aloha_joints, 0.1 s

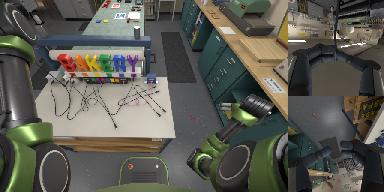R joints 43 7 135 -11 -104 -120, 423 -486 162, 49 11 -86, 11 98 19, 18, tips 0 -18 130, 12 17 130, -12 17 130. L joints 24 103 89 -61 -105 -108, 500 552 909, 73 66 -21, -67 74 0, 2, tips 0 9 125, 12 -10 130, -12 -10 130. Torso joints 572. Base. Head 0 55. Camera 106 0 747, 57 0 -82, 0 -100 0
[0.413, 1.793, 1.545, -1.066, -1.828, -1.876, 0.01, 0.000, 0.009, 0.125, 0.012, -0.010, 0.130, -0.012, -0.010, 0.130, 0.749, 0.116, 2.348, -0.191, -1.810, -2.095, 0.14, 0.000, -0.018, 0.130, 0.012, 0.017, 0.130, -0.012, 0.017, 0.130, 0.572, 0.000, 0.000, 0.000, -0.001, 0.960]

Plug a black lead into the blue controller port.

[0.413, 1.793, 1.544, -1.066, -1.828, -1.877, 0.00, 0.000, -0.007, 0.114, 0.012, 0.005, 0.120, -0.012, 0.007, 0.120, 0.749, 0.116, 2.348, -0.191, -1.810, -2.095, 0.14, 0.000, -0.018, 0.129, 0.012, 0.018, 0.130, -0.012, 0.018, 0.130, 0.572, 0.000, 0.000, 0.000, -0.001, 0.960]
